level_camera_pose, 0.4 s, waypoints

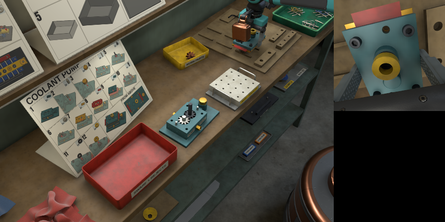R 347 892 1285, 0 100 0, 77 0 -63, 88. Camera 961, -1 72 69, 100 1 0
R587723571500600500577500437088

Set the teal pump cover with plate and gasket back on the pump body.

R582707564500600500577500436078
